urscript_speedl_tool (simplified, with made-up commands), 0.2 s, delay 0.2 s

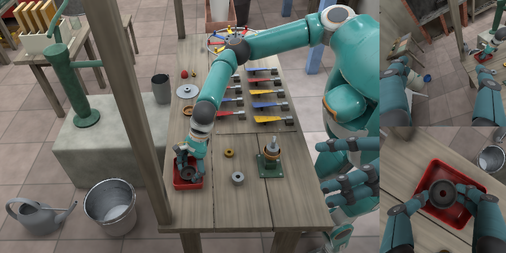R -72 803 582, -28 94 -21, -57 1 82, 48, tips 0 -33 145, 12 32 146, -12 32 147. L 185 389 279, -90 42 9, 27 39 88, 126, tips 0 75 145, 12 -74 147, -12 -74 147. Camera 1657, -6 71 70, 100 9 0

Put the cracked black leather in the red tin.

right: speedl(in_tool([-0.001, 0.003, 0.004, 0.00, 0.00, 0.00]), a=5)
right: rq_move(188)
right: set_thumb([0.000, 0.000, 0.000])
right: set_index([0.000, 0.000, 0.000])
right: set_middle([0.000, 0.000, 0.000])
left: speedl(in_tool([0.000, 0.000, 0.000, 0.00, 0.00, 0.00]), a=5)
left: rq_move(0)
left: set_thumb([0.000, 0.000, 0.000])
left: set_index([0.000, 0.000, 0.000])
left: set_middle([0.000, 0.000, 0.000])
